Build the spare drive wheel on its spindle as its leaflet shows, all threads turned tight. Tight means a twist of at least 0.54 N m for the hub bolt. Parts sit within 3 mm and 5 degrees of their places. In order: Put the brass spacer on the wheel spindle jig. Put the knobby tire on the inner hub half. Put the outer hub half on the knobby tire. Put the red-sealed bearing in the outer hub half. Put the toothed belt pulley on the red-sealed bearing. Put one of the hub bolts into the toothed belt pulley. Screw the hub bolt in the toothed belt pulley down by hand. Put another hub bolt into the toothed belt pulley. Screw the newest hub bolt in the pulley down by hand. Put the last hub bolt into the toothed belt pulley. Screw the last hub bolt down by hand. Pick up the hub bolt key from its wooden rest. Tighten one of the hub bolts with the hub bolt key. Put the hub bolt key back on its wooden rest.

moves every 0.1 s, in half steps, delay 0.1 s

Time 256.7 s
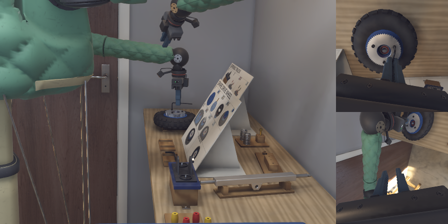C514 R494544717470571563530570436020e574475576 L513618760503600501522499598003e386546769

L490496487504526495500
L489496486504526495500
L489496486503526497500
L487496485503526499500
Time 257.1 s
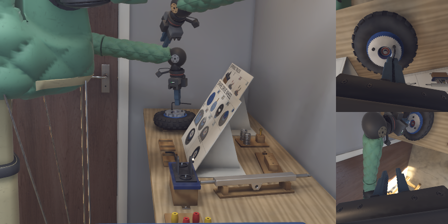C514 R494544717470571563530570436020e574475576 L512617759507600503539494592003e383545770

L487498485502528501500
L486498487500524500500
L486498487499516502500
L487498490
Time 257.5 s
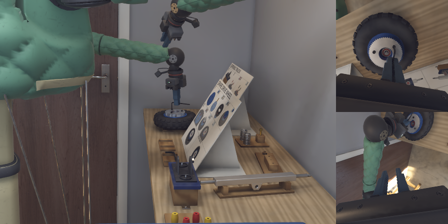C514 R494544717470571563530570436020e574474576 L512617758509600504552492585003e381544770

hold
hold
L492500494498496505500
L495500496495488506500
L500502500494484508500
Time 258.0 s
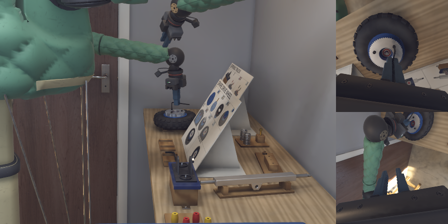C514 R494544716470571563530570436020e574474576 L512617757507600503550493586003e382544770

L503504503493484510500
L505502504496484509500
L503500503499484506500
L502496501499488502500
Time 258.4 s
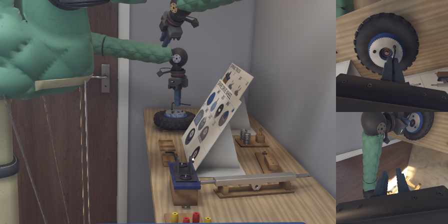C514 R494544716470571563530570436020e574475576 L513618759501600500540500592003e386545769

L500492500500494500500
L500490500501496498500
L500488500501496498500
L501490498
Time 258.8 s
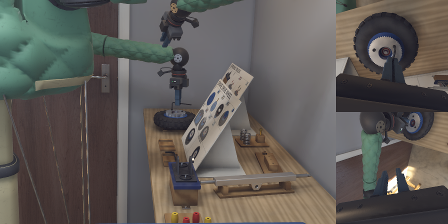C514 R494544717470571563530570436020e574475576 L513617759502600499535500594003e386545769

L501492498502498501500
hold
hold
L498488495500506500500
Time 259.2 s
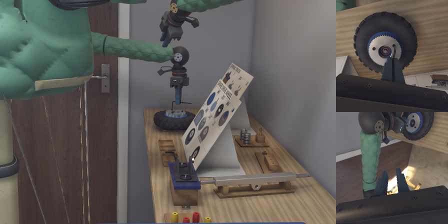C514 R494544716470571563530570436020e574475576 L513616759501600500533499594003e386545769

L499480493500514500500
L500482489500538500500e518488504
L499492482500564500500e523486504
L500496480500576500500
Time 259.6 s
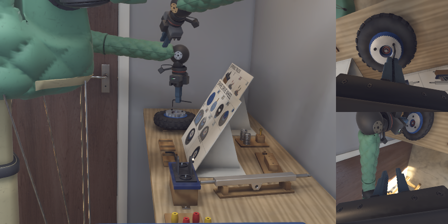C514 R494544717470571563530570436020e574475576 L513614758501600500553499585003e387542770

L500498480500580500500
L499496482500578500500
L499496482502578501500
L500496480500578500500
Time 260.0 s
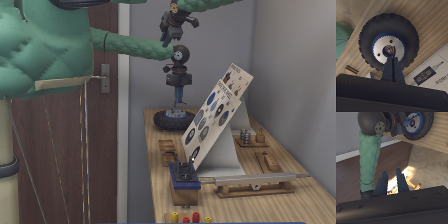C514 R494544716470571563530570436020e574475576 L513614754501600499592500540003e388539771

L500496480500578500500
L500496480500578500500e523488502
L500496480500578500500e525486503
L499496482500572500500
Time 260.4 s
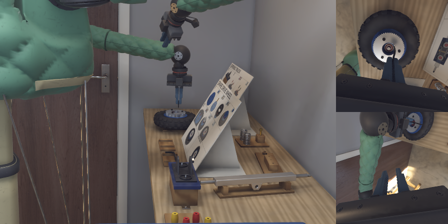C514 R494544716470571563530570436020e574475576 L513614750500600499598500480003e390536772

L498496484500564500500
L499496488500538500500
L499496493500514500500
L499496497
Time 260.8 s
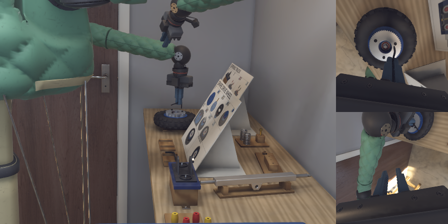C514 R494544716470571563530570436020e574475576 L513614748500600499584500445003e391535773

hold
hold
hold
L503500499498500499500
L504504502
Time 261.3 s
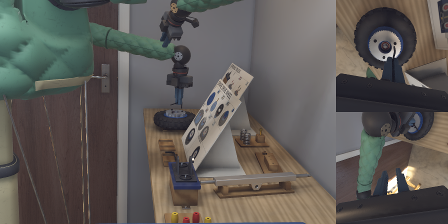C514 R494544716470571563530570436020e574475576 L513614748500600499584499445003e391535773

L504506502498502499500
L502506501499502497500
L500504500499502497500
L498502499
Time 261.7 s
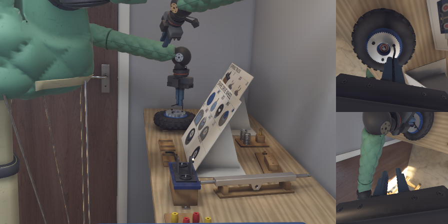C514 R494544716470571563530570436020e574475576 L514616749501600497583498444003e391536772

L499502497500500500500
L500502496
L500502496
L499502497
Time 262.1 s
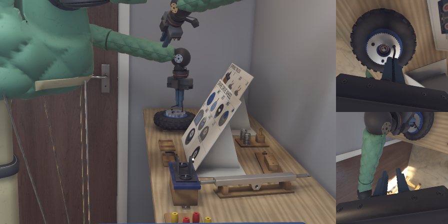C514 R494544716470571563530570436020e574475576 L514617749501600497583497444003e391536772

L499504497
hold
hold
hold
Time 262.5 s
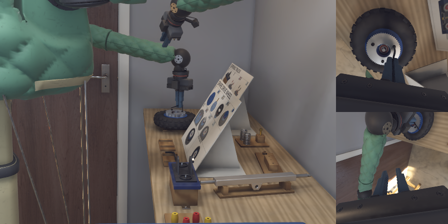C514 R494544716470571563530570436020e574475576 L514618749501600497583497444003e391537772

L498498499500510500500
L496498500500520500500
L495498502500524500500
L494498504500524500500
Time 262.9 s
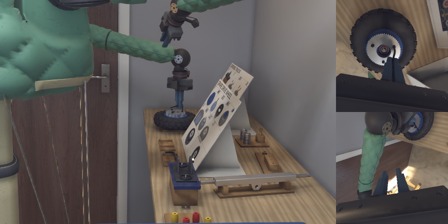C514 R494544716470571563530570436020e574475576 L514618750501600497577497436003e391536772

L493498506500524500500
L494498508498524499500
L493498510497524501500
L492496512497524501500
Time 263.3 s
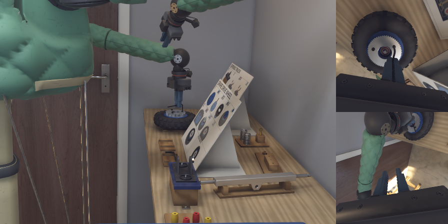C514 R494544716470571564530570436020e574475576 L513618751500600495564496424003e390535773

L493496515496524498500
L493498515496524498500
L493498516498526499500
L492498518498526499500
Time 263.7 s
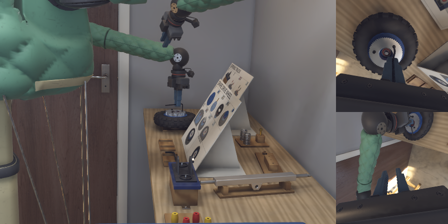C514 R494544716470571564530570436020e574475576 L512617752500600491550492414003e389534773

L494498519498524499500
L493500521501522498500
L494500519504516500500
hold
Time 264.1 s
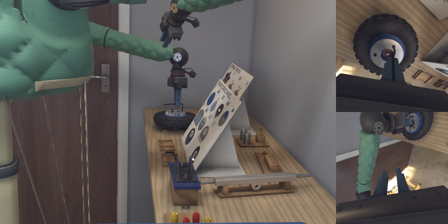C514 R494544716470571564530570436020e574475576 L511617753500599488535488407003e388534773

hold
L496500509506494501500e515494500
L498500504508488501500e521498498
L499502497510484502500
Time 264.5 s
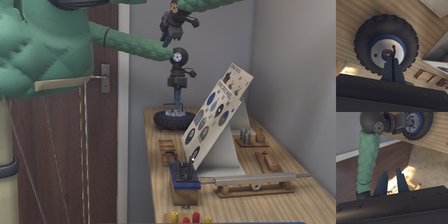C514 R494544716470571564530570436020e574475576 L511617753500599490537491407003e389533774

L499502493513482501500
L500502491510484502500
L500500489505486502500
L500496491502488501500
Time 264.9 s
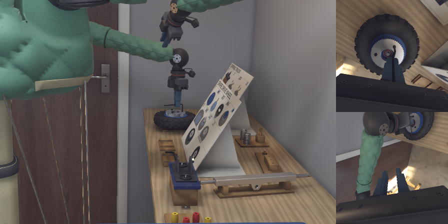C514 R494544717470571563530570436020e574475576 L512618752500600496547497412003e390533773

L501494494
L500490496500496500500
L501488494500496500500
L500488496
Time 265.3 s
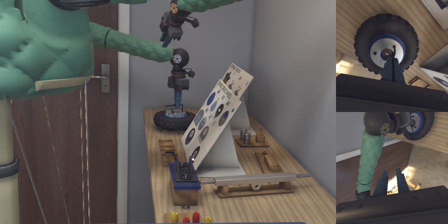C514 R494544717470571563530570436020e574475576 L512617752500600497552497415003e390533773

hold
L499496497
hold
hold
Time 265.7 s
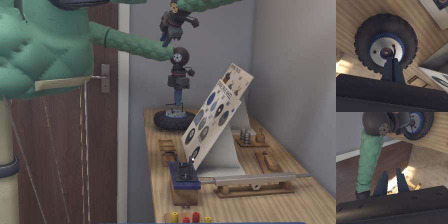C514 R494544716470571563530570436020e574475576 L512617751500600496552497415003e390533774

L499490497
L497482497
L489478500
L479478502
L476478505
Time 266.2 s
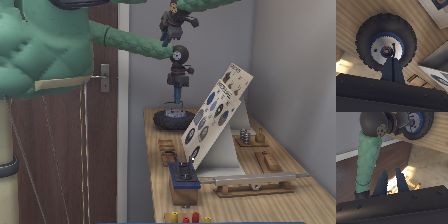C514 R494544716470571563530570436020e574475576 L511614752500600497552497415003e387531774

L479482504
L487488501
hold
hold
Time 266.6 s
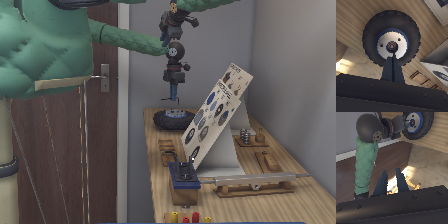C514 R494544716470571563530570436020e574475576 L507611753500600496552497415003e384530775

hold
L492482488496474500500
L486464478490450498500
L483454475486438498500
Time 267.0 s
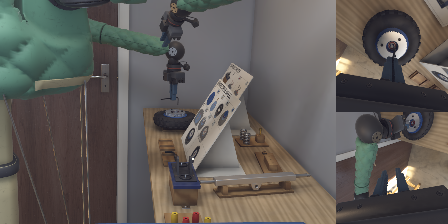C514 R494544717470571563530570436020e574475576 L506609751501600494563495423003e381530775

L483454470483434499500e479498502
L483454470482434501500
L483454470481434503500
L481454469480432504500
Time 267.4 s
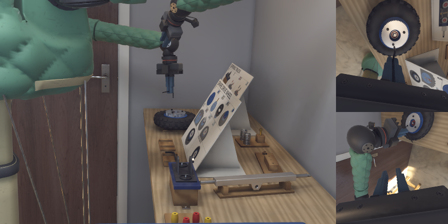C514 R494544716470571563531570436020e574475576 L502599746507598483592487463003e373529776

L481454469480434506500
L483454470478436510500
L483452470475434511500e479492502
L483452470475436511500
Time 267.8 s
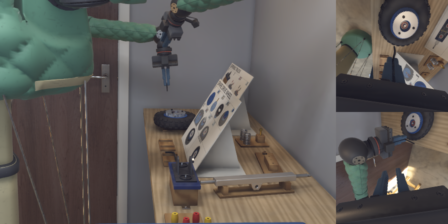C514 R494544716470571563530570436020e574475576 L499589740513595473598491515003e366527776

L480452471475436513500
L479452469473436516500
L483452470473438516500
L483452468472440518500
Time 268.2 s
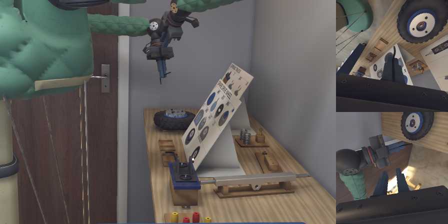C514 R494544716470571563530570436020e574475576 L494579734519591462580508560003e358524776

L482454472470440522500
L483454470470442522500e484486502
L481452469470444524500
L481450469469442526500
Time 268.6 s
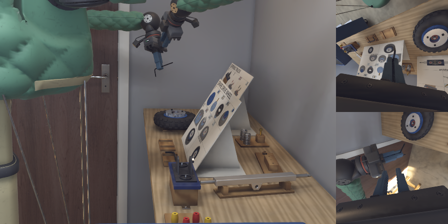C514 R494544716470571563530570436020e574475576 L491570728524585453542534584003e352520777

L480452471468444527500
L480452471465446528500
L482452472465448528500
L484454473468452527500
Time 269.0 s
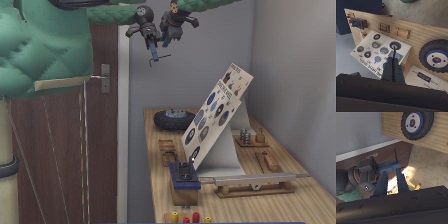C514 R494544716470571563530570436020e574475575 L486560722529577444496560580003e345517776

L485460476472460524500
L489476484482478516500
hold
hold
